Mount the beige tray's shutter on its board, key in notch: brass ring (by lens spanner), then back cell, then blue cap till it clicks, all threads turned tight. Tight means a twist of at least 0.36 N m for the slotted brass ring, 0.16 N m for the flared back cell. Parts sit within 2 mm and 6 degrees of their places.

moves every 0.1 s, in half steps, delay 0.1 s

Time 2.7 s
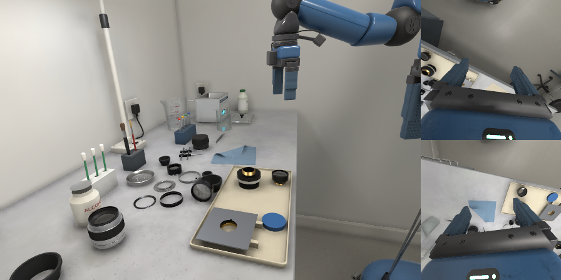C520 R547530422500600500505500400094e625489428 L565530315500600500505500400094e642494321

hold
B501500500
B504499500
R500500500 B508498501
B513497501
B517496501
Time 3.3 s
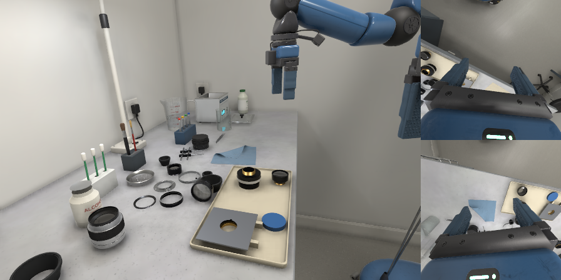C520 R545529422500600500505500400094e622489429 L564530315500600500505500400094e639494322

B520495502
B523494502
B526493502
B529493502
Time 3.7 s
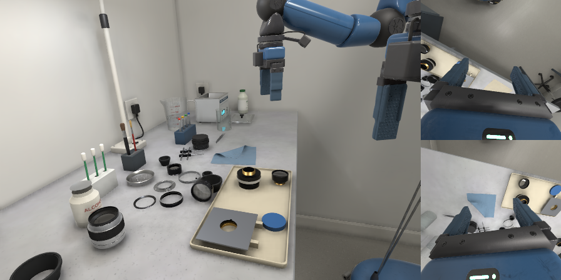C520 R535530423500600500505500400094e611489430 L554530316500600500505500400094e629494324

B531492503
B532492503
B533492502
B534492502
